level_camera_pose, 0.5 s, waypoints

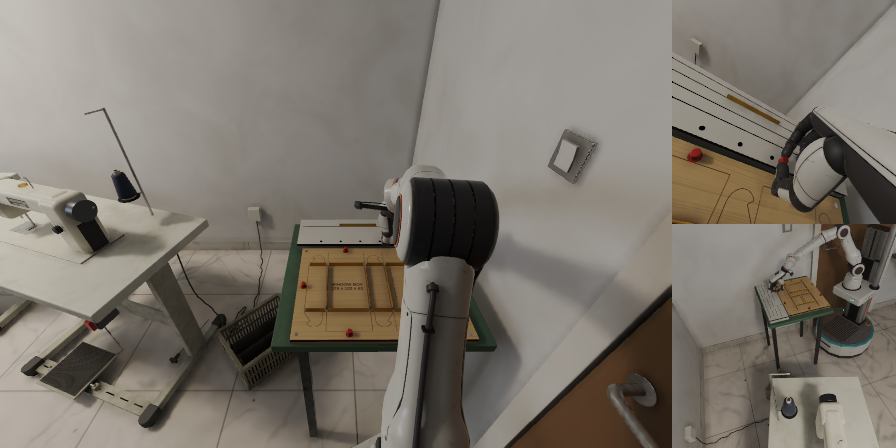R 172 622 767, 0 100 0, 17 0 98, 1, tips 25 50 154, 26 81 156, 9 63 94, -14 59 84, -31 57 76. Base. Head -23 36. Camera 1473, 0 59 81, 100 0 0
R543655442500600500517500598001t500500500i500500500m500500500r500500500l500500500 B500500500 E500500

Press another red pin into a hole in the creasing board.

R577655406500600500517500599000t500502499i501498499l501500500
